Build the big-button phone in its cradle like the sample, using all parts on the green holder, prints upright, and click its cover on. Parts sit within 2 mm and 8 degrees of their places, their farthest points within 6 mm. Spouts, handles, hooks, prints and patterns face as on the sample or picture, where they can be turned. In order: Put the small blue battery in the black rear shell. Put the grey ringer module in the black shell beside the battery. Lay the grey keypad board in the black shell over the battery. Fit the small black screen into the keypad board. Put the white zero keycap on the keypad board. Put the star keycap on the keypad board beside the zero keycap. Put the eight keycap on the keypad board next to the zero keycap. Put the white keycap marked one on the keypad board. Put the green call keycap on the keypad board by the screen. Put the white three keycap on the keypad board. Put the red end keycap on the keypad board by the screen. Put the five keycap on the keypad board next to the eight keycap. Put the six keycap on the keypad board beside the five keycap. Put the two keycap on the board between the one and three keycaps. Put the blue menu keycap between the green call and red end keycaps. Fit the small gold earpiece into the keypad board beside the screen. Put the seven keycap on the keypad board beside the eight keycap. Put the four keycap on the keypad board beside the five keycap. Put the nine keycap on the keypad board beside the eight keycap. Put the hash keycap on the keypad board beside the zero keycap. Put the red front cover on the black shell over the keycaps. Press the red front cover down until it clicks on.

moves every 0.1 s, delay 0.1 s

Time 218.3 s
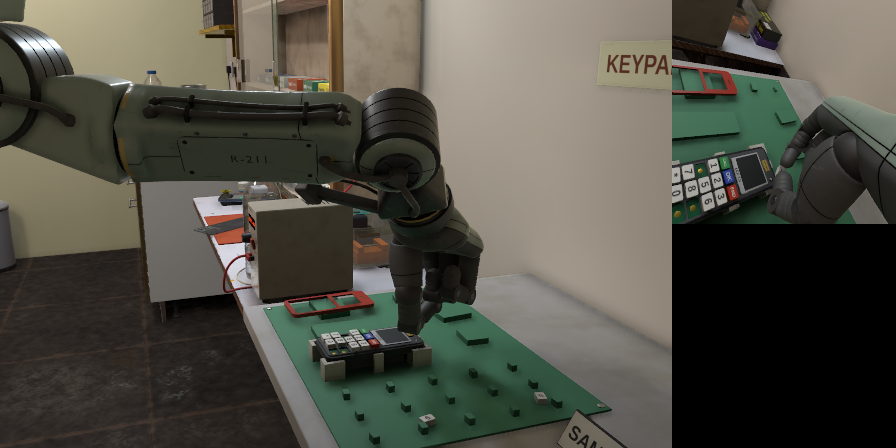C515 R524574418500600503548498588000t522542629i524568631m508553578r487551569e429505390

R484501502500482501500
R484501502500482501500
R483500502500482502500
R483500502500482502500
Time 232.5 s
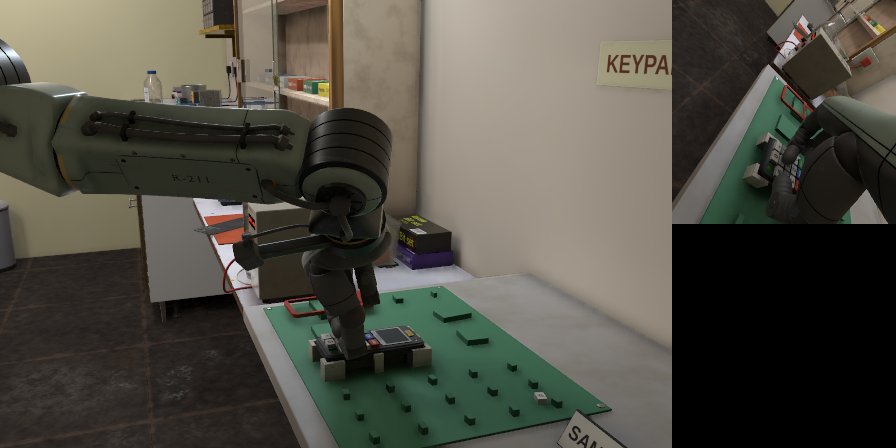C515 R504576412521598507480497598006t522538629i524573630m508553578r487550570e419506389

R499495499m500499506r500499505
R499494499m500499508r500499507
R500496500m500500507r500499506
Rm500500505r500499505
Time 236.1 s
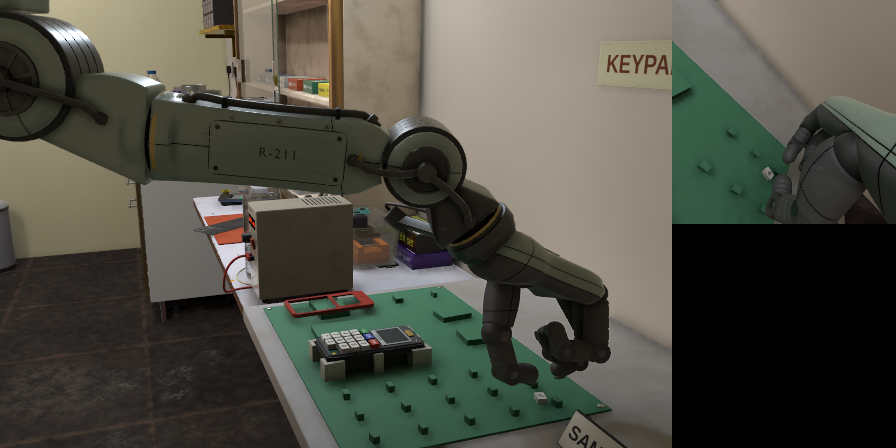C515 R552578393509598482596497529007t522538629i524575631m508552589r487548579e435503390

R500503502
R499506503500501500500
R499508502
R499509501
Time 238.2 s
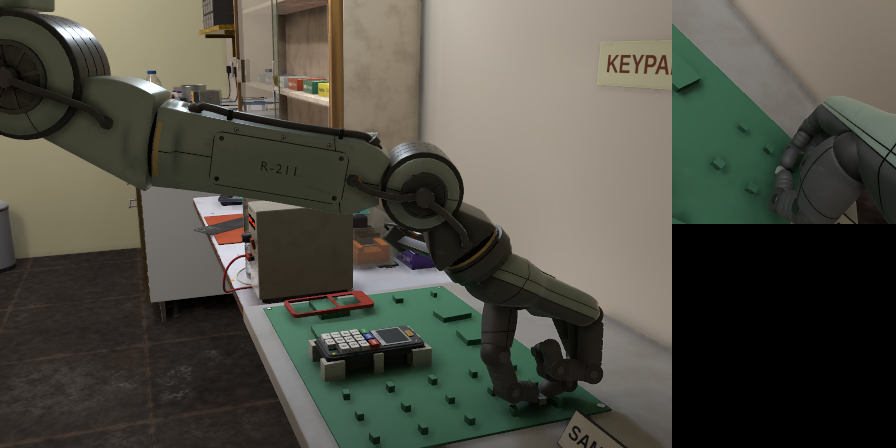C515 R552584394508598482596497529000t522543628i525567630m508552585r487548576e437503391

R500496500m500500496r500500497
R500494500t500502499i500497499m500500496r500501497
R500494501i499498499m500500498
R499496501i500498499m500501500r500501500
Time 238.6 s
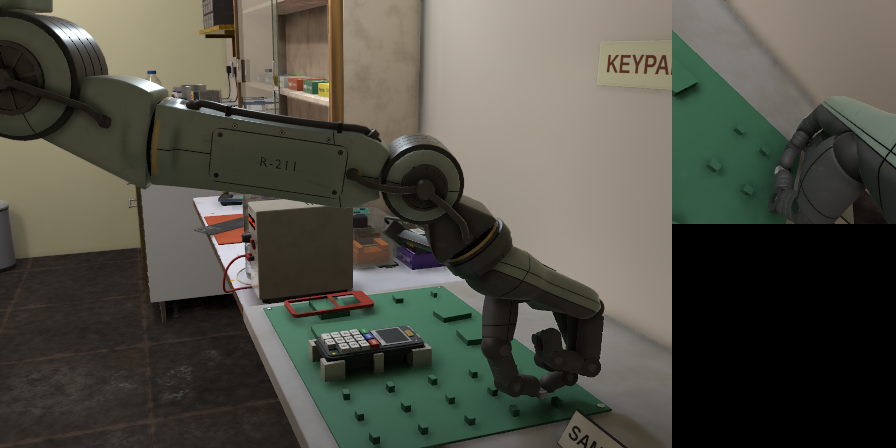C515 R552582394509598482596497529000t522544629i525567631m508553580r487549572e436503391

R500497500m500500501
Rm500500502
hold
hold
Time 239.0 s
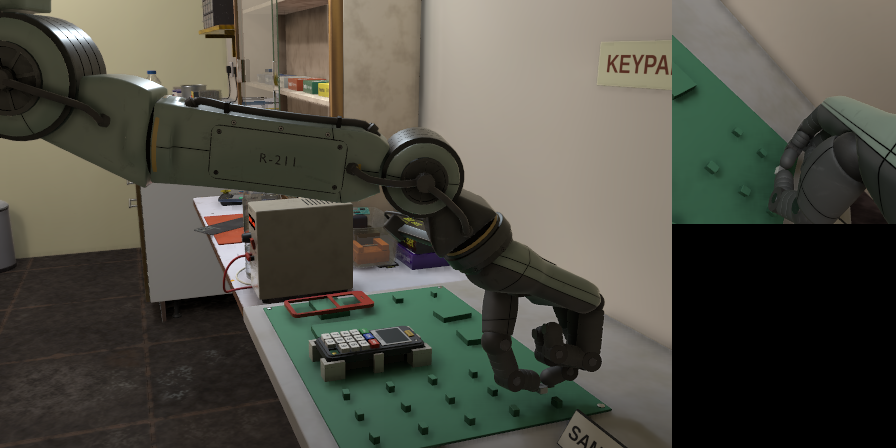C515 R552581394509598482596497529000t522544629i525567631m508553582r487550572e436503391

R498498501500504500500
R496495502500509500500
R495496502500514500500
R494499502500517500500
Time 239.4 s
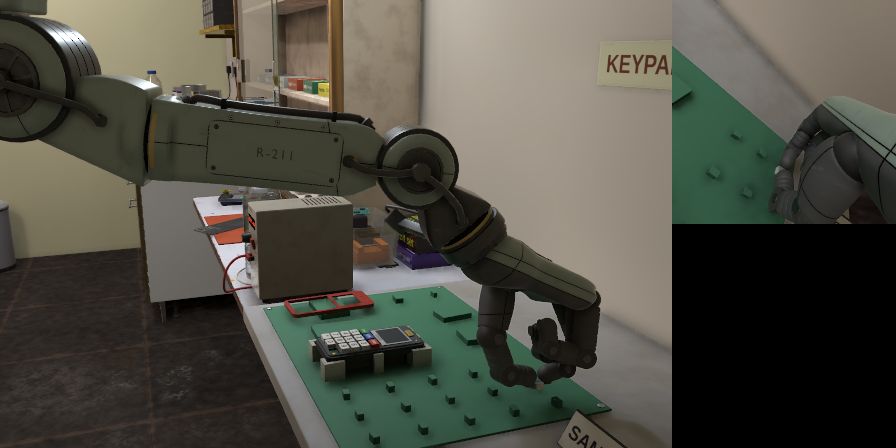C515 R551579394507598481598497520000t522544629i525567631m508553582r487550572e435504391

R494500503500518500500
R494500503501518500500i500497499r500500501
R494500503501518500500t501503499m500500499
R494500503500519500500m500500498r500500499
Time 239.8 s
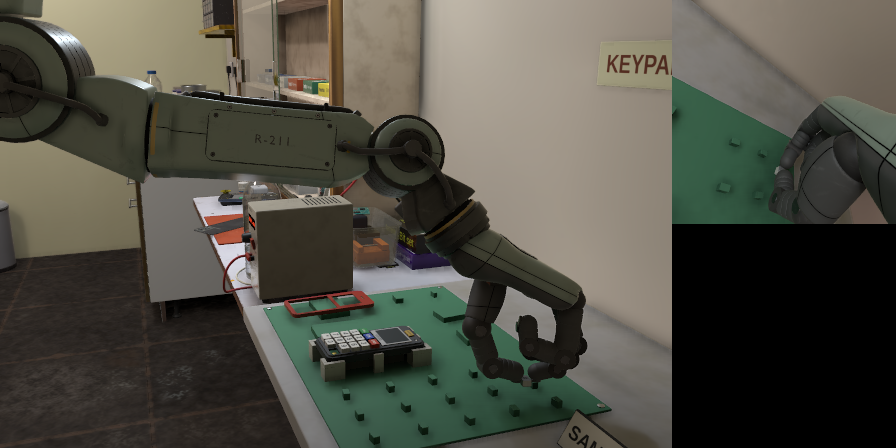C515 R548580395502598482600497492000t522544629i525567631m508553582r487550573e433504393

R494499503500519500500t501504498i501496498r500501498
R494500503500518500500m500501498r500501497
R494500503500518500500m500501498
R494500503501518500500
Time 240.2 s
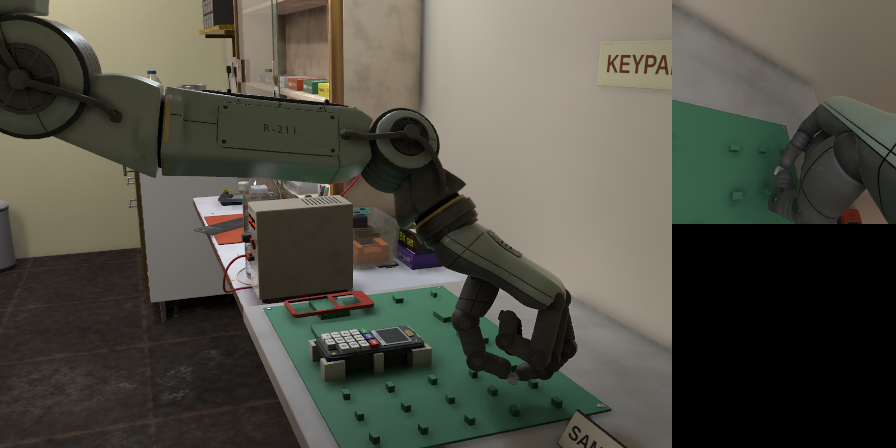C515 R545579397497598482594497465000t522543629i525567631m508553580r487551570e434504395

R494500502501518500500
R494500502500518500500
R494500502500518500500
R493500503500518501500
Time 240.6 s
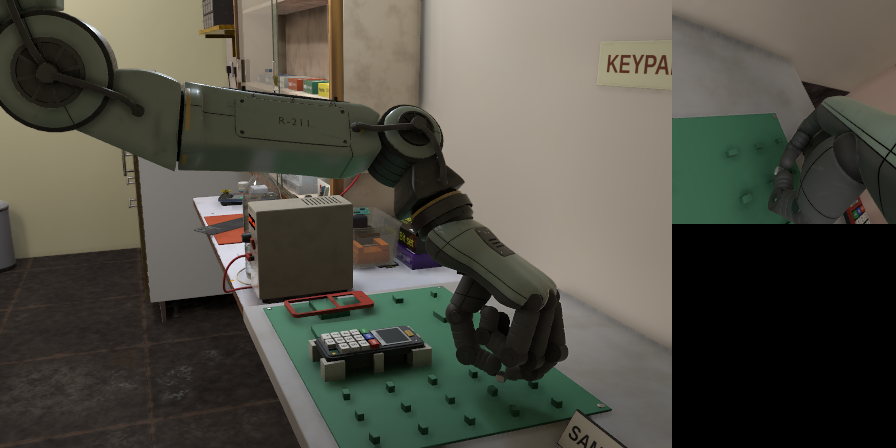C515 R542579398493599485580496440000t522543629i525567631m508554579r487551570e438502398

R494500503500518501500
R494500503501518500500
R494500502501518500500
R493500502500519500500
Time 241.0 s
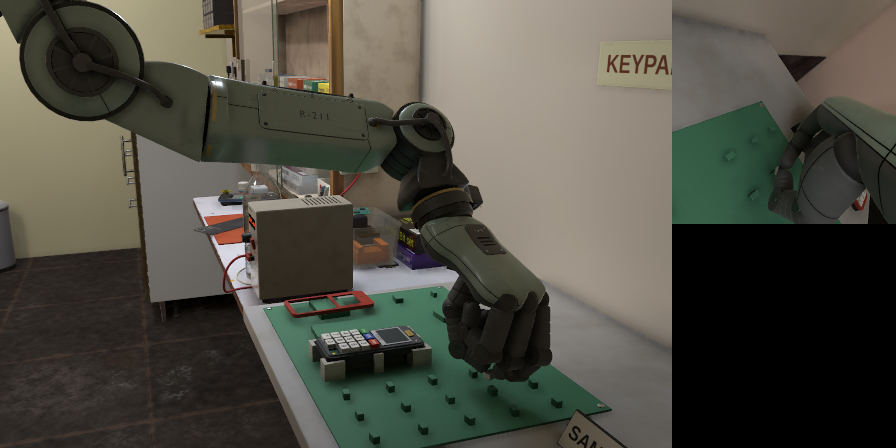C515 R539579399489599488560497420000t522543629i525567631m508554579r487551570e443500401

R494500502500518500500
R494500502500518500500
R494501502500518500500
R493503502500517500500
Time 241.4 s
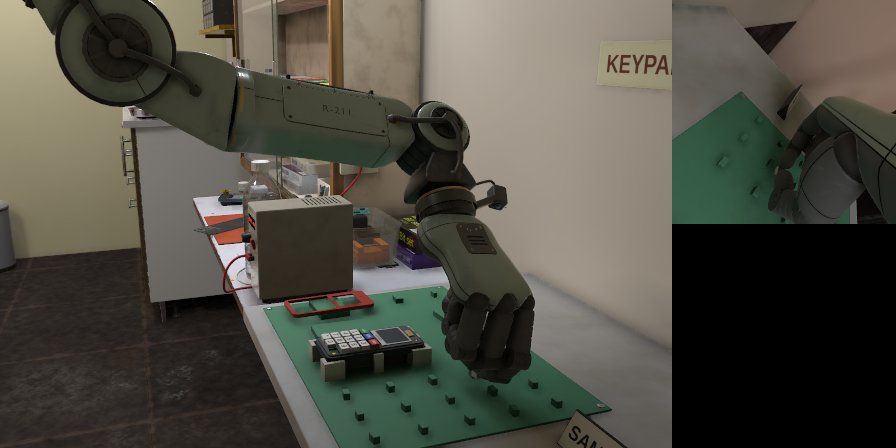C515 R536580400487599492536497407000t522543629i525567631m508554579r487551570e450498404

R495506502500512500500
R498509501500507501500
R499507500t501503499i500497499m500499501r500500501
R500502500501501500500m500499502r500499502
